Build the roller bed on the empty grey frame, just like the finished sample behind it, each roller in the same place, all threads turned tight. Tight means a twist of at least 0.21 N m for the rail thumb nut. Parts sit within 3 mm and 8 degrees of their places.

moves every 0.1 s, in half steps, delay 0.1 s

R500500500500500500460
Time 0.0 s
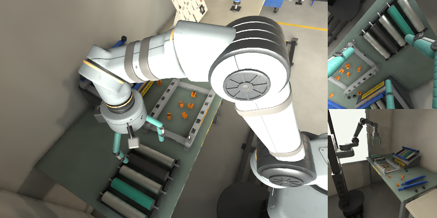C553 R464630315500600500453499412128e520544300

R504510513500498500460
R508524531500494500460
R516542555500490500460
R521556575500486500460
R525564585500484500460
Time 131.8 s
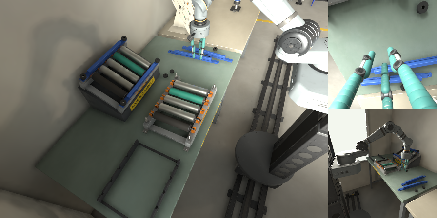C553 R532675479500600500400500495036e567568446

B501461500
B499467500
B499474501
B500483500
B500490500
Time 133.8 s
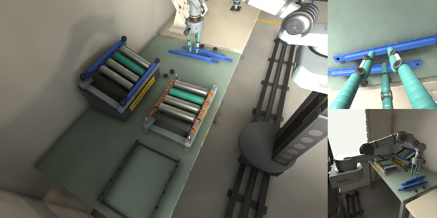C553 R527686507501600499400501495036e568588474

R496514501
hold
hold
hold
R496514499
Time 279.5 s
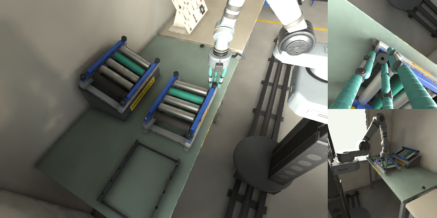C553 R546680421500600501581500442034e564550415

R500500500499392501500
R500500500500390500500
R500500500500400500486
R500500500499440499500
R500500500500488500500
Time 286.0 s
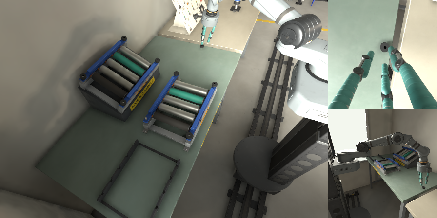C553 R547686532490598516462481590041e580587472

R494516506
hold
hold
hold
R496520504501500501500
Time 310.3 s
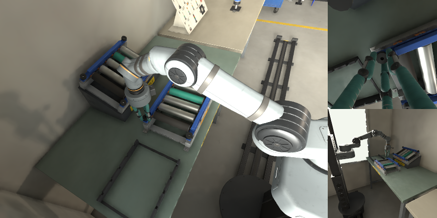C553 R456679372500600500525500597027e503582345

R499500499500522500500
hold
hold
R499500499500496500510
R499500499500488500507
R499500499500450500500
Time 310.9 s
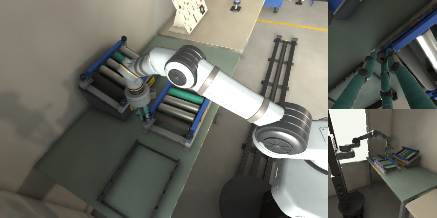C553 R456679372500600500542500591028e503582344

R500500503501412501500
R499500504500394500500
R501500501500390500500
R500502500500390500500
R501500499500390500500
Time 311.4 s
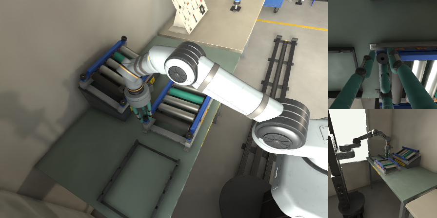C553 R456679372500600500467500594034e503580346

R500500500500392500500
R500500500499392499500
R500500500499392499500
R500500500500392500500
R500500500500390500500
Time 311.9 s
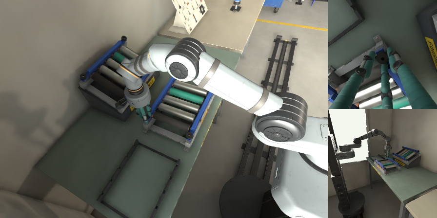C553 R456679372500600500402500520034e503579348

R500500500499390499500
R500500500499392499500
R500500500500392500500
R500500500500390500500
R500500500499390499500
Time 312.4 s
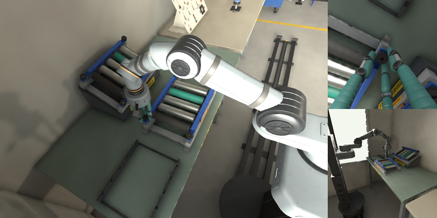C553 R456679372500600501433500426034e504579350

R500500500499390499500
R501500501499390499500
R500500500500392500500
R500500500500392500500
R500500500499390499500
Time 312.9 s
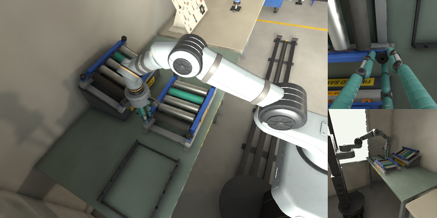C553 R456679372500600501531501405034e505579352

R500500500499390499500
R500500500500390500500
R500500500500390500500
R500500500500390500500
R500500500500398500486
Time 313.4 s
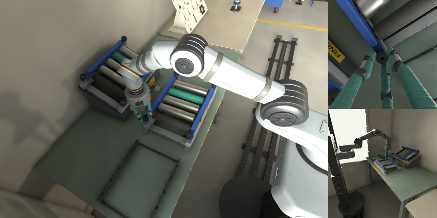C553 R456679372500600500598500479034e506580353

R500500500500440500500
R500500500500490500500
R500500500500546500500
R500500500500590500500
R500500500500606500491
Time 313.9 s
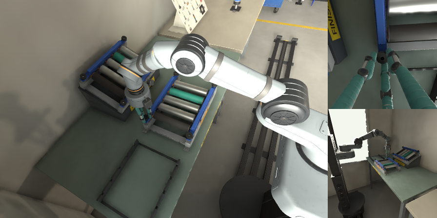C553 R456679372499600500599501512028e506580353

R500500500500610500500
R500500500500610500500
R501500499500610500500
R501500499500608500500
R501500499500610500500
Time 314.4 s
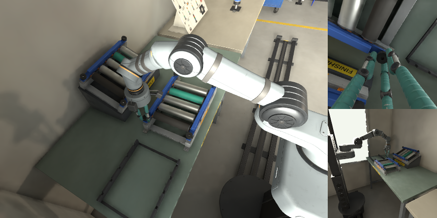C553 R456679372500600500561500421027e505580352

R501500499501610501500
R501500499501610501500
R501500499500610500500
R501500499500610500500
R500500497501610501500
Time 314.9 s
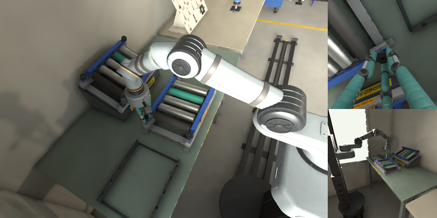C553 R456679372500600500462500407027e504579351

R500500497501610501500
R499500499501610501500
R499500499501608501500
R499500499501608501500
R499500499501610501500
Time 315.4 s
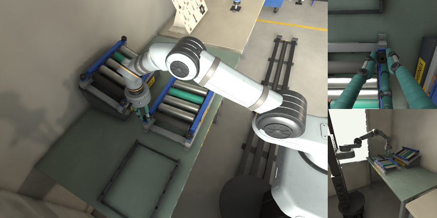C553 R456679372500600500401500486027e504580349

R499500499501610501500
R499500499501610501500
R499500499501610501500
R499500499501610501500
R499500499501610501500
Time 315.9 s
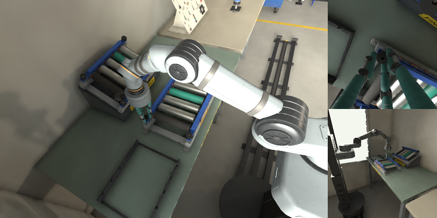C553 R456680372500600500438500579027e503580347

R499500499500610500500
R500500500500610500500
R500500500500600500500
R500500500500564500500
hold
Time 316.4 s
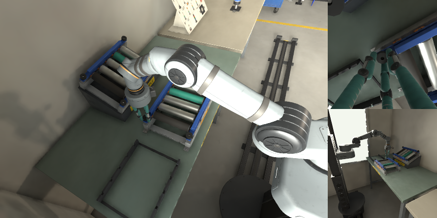C553 R456680372500600500535500594027e503582344

hold
hold
R500500500500498500510
R500500500500488500507
R500500500500450500500
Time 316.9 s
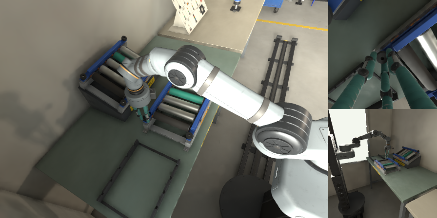C553 R456680372500600500542500591028e503583344

R500500500500412500500
R500500503500396500500
R499500501500390500500
R500500500500390500500
R501500499500390500500
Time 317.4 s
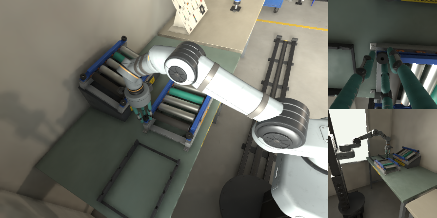C553 R456680372500600500458500591034e503581346

R500500500500390500500
R500500500500392500500
R500500500499390499500
R500500500499390499500
R500500500500392500500
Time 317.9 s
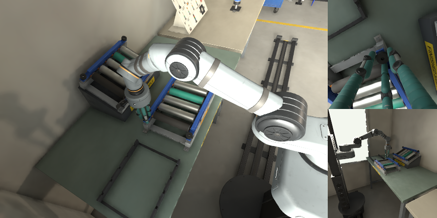C553 R456680372500600500400500509034e503579348

R500500500500392500500
R500500500499390499500
R500500500499390499500
R500500500499392499500
R500500500500392500500
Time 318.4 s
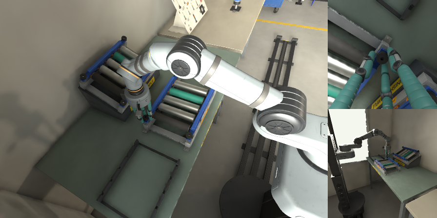C553 R456680372500600501441500419034e504579350

R500500500500390500500
R500500500499390499500
R500500500499390499500
R500500500499392499500
R500500500500392500500
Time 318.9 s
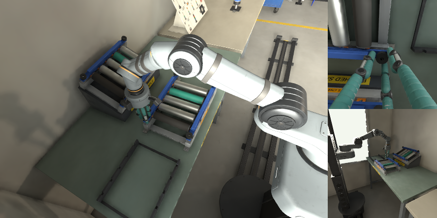C553 R456680372500600500541500409034e505580352

R500500500500390500500
R501500501500390500500
R500500500499392499500
R500500500499390499500
R500500500500398500486
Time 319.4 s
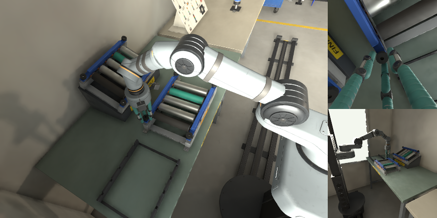C553 R456680372500600500599500489034e506580353

R500500500500438500500
R500500500500490500500
R500502500500546500500
R501502499500590500500
R501502499500606500491
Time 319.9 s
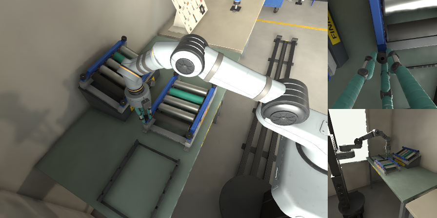C553 R456680372500600500600500502027e506581353

R501502499500610500500
R501502499500610500500
R501502499500610500500
R501502499500612500500
R501502499500610500500
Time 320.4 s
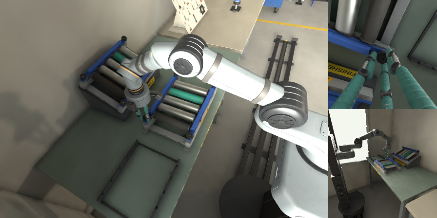C553 R456680372500600500552500415027e505580352

R500502497501608501500
R500502497501610501500
R499502499500610500500
R499502499500610500500
R499502499501610501500
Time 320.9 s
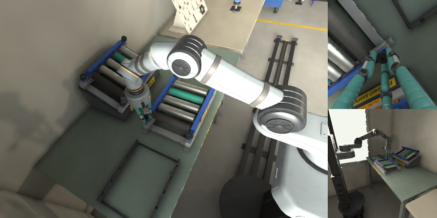C553 R456680372500600500452500412027e504580351

R499502499501610501500
R499502499501608501500
R499502499501610501500
R499502499501610501500
R499502499501608501500
